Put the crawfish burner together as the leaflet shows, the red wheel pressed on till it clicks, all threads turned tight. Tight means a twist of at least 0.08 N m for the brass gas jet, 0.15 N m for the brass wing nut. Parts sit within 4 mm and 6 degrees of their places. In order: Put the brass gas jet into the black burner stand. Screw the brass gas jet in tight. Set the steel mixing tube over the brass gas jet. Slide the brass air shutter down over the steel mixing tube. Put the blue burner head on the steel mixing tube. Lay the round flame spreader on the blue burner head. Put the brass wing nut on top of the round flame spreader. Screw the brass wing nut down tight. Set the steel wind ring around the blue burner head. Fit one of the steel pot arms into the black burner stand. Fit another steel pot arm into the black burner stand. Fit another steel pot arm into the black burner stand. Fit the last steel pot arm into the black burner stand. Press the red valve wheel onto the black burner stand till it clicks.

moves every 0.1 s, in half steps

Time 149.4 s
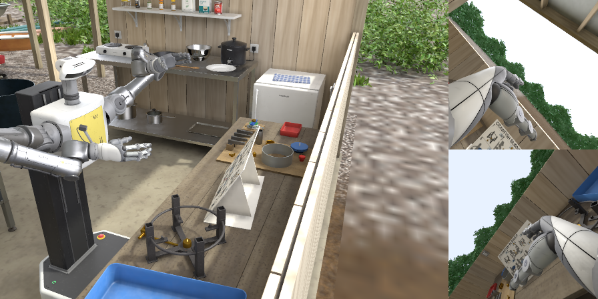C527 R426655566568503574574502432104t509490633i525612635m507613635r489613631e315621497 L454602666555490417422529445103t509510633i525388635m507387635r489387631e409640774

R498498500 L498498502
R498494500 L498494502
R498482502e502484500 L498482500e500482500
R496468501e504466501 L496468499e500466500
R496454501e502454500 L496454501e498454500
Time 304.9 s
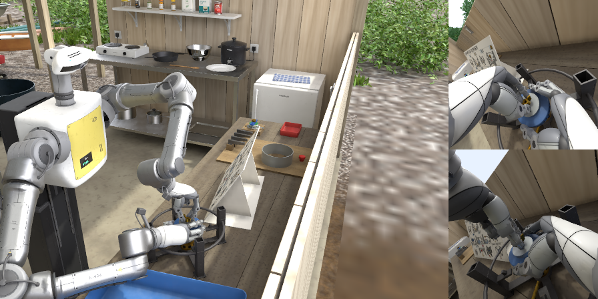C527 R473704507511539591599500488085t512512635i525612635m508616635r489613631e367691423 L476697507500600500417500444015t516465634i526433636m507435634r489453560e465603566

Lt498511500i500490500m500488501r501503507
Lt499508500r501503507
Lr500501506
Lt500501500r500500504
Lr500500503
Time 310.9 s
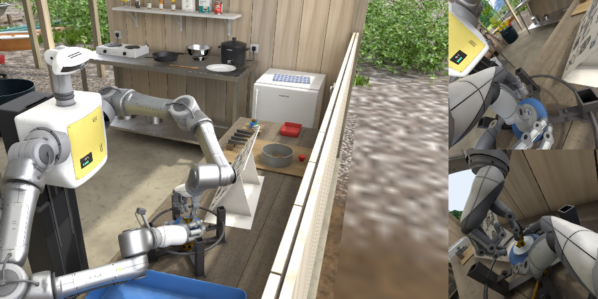C527 R473703506511539591599500487084t513514635i525612635m507617635r489613631e367691423 L477697512500600500565500424030t515471633i526424636m507424635r489457571e472625569

L484498461500464500500t499503501
L472498471500464500500t499504501
L469500481498464500500
L473500489498464500500
L490498498498472500500
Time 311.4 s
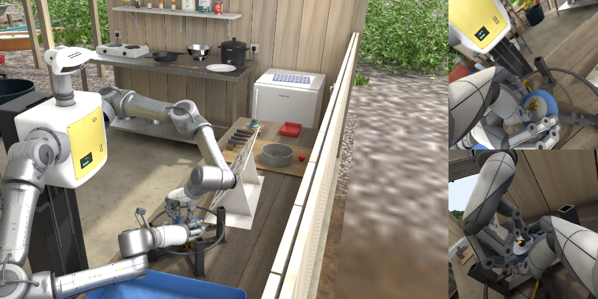C527 R473704507511539591599500487085t512514635i525612635m508617635r489613631e367691423 L472697506500600500587500450035t514476634i526424636m507424635r489457571e471629568

L511498504
L523500508
L523500508t500499500
L515500507500500500500
L507500505
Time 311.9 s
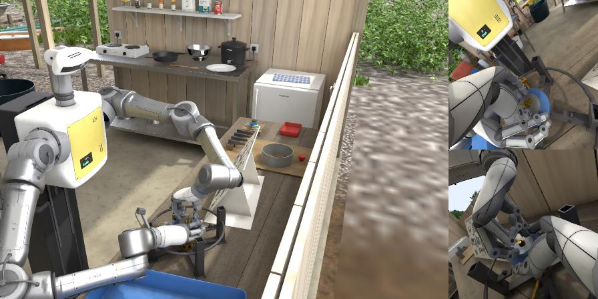C527 R473703507511539591599500488085t512514635i525613635m508617635r489613631e367691423 L476698506500600500588500453033t515474634i526424636m507424635r489457571e472631569

hold
hold
hold
L502500502t500497500i500505500m500504500
Lt501496500i500506500m500505500
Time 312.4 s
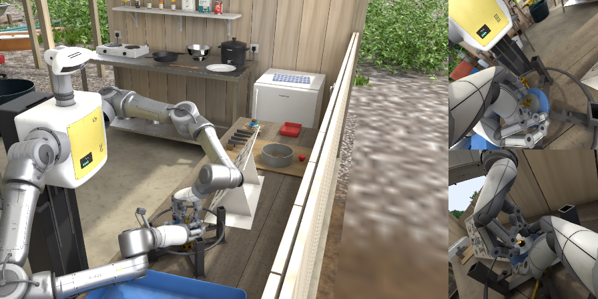C527 R473703507511539591599500488085t512514635i525613635m508617635r489613631e367691423 L477698506500600500588500453029t515472634i526427636m507426636r489457571e472631569

Lt501496500i500506500m500505500
L499502504t501496500i500506500m500505500
Li500506500m500505500
Lt500497501i500506500m500505500
L500502502t501497501i500507500m500506500
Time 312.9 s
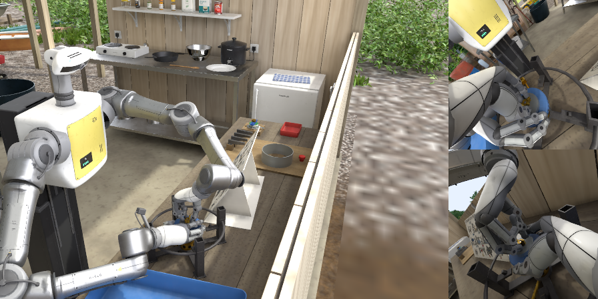C527 R473703507511539591599500488085t513514635i525613635m507617635r489613631e367691423 L477698506500600500588500453016t516467635i526435636m507434636r489457571e472631569

Lt501496500i500507500m500506500
L500502502500502500500t501494500i499507500m500506500
Lt501494499i499507499m500501499
L500502502498504500500t500498500i499504499m500502499
L500502502498504498500t501488496i498509497m499507497r500500499
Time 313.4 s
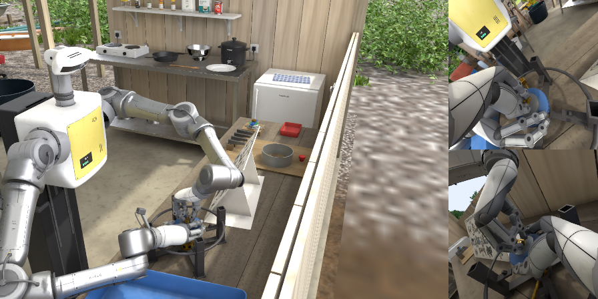C527 R473703507511539591599500487085t513514635i525613635m507617635r489613631e367691423 L477698506499600500587500451008t516463635i526440637m507438636r489457571e471631568

L500502502500506498500t502477491i497514494m499513494r500500497
L500502502500512500500t503469486i496518492m499516492
L500502502500528500500t503470486r500500497
L498502502498548500500t503470487i495517493m499516492r500500497
L498502502498572498500t503471487r500500497
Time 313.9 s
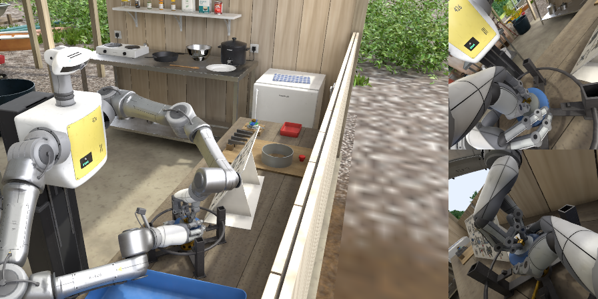C527 R473703507511539591599500487085t513514635i525613635m507617635r489613631e367691423 L477698506499600500571500430004t517461634i527443636m508439636r489457567e469630564

L498500502498590498500t503470487r500500497
L498502502500598498500t503470486r500499497
L498502502500598498500t503470486r500499497
L497502504500598498500t503470486r500499497e484446489
L499502504500600498500t503470486r500499498
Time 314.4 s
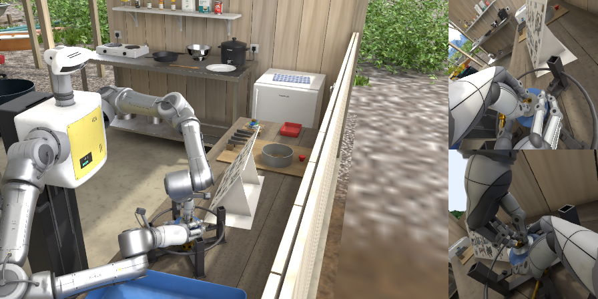C527 R473703507512539591599500487085t513514635i525613635m507617635r489613631e367691423 L477698506500600500491500400004t517462634i527443636m508440635r489455562e463619558

L497500504498600498500t504469487r500499498
L498500502498600500500t504468487r500499499
L500502502500598500500t504468486m498512493r500498499
L500502502500596500500t504471488i495517493m498510495
L498502502500586500500t504468486i494519492m498510495
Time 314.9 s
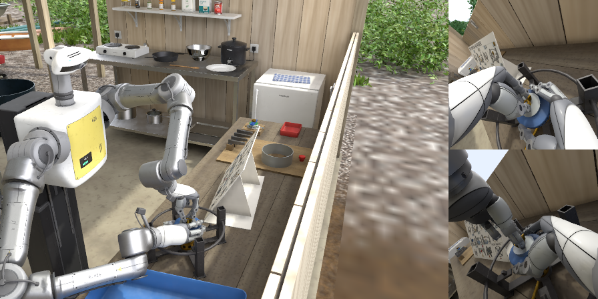C527 R473703506512539591599500487085t513514635i525613635m507617635r489613631e367691423 L477698507500600500417500444004t516463634i528440637m507445633r489453560e464604564

L498502502500574500500t504467486m498508496
L498502500498554502500t505467485m499502499e506476525
L498502502498536502500t504467485i495524489m499500500
L498502502500518500500t504468485i497523490m500498501
Lt504470486
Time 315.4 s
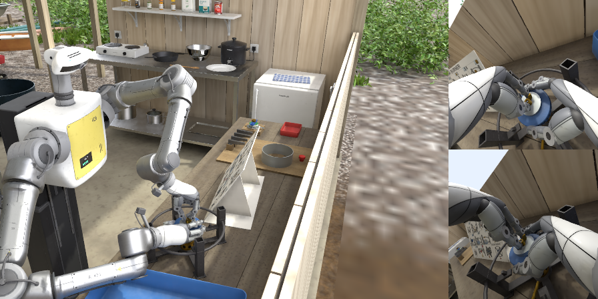C527 R473703506512539591599500487085t513514635i525613635m506617635r489613631e367691423 L477698507501600501403501476001t517461634i531438637m506448632r489453560e465597570

Lt503470486
L498502498498502502500t503471487m500507495
Lt504470487
Rt504522497m501479502 Lt503477491i491518493m499505497
R499498506t501507500m500493501 Lt501492498i497505499m499501500
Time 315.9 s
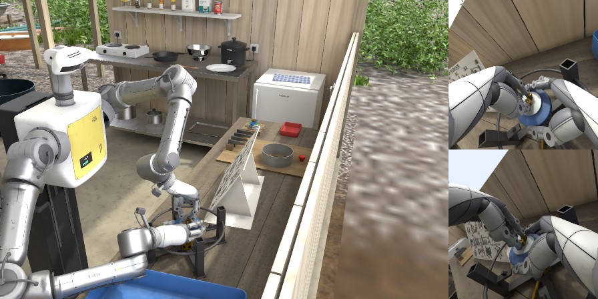C527 R473703506513539591599500486085t513514635i525613635m506618635r489613631e367690423 L477698507501600500403501476001t517461634i531439637m507449631r489453560e465597570

Rt500499500m500499500 L498500500t500500499i501500500m500498501
R499496504m500499500 L498498500t500501500i502499500m500498501
L498492500m500498501
R499494504t500500499 L498470500t500499500i501498500m500498501
R497490504t500498500 L498446502t500501499i500497499m500496500
